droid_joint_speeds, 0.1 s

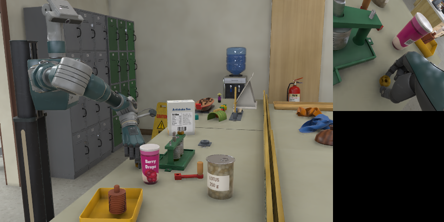R joints 99 54 -125 125 54 -95 143, 435 -253 15, 0 -1 -100, 40 -91 1, 13, tips 15 26 124, 15 66 126, 6 43 74, -10 40 66, -22 39 60. Torso joints 599. Camera 632 -1359 414, -8 98 -18, 100 8 -2

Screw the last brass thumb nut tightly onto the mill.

[0.00, 0.00, 0.00, 0.00, 0.00, 0.00, 0.00, 1.00, 0.004, -0.016, -0.004, 0.004, 0.013, -0.007, 0.000, 0.000, 0.000, 0.000, 0.000, 0.000, 0.000, 0.000, 0.000, 0.000]
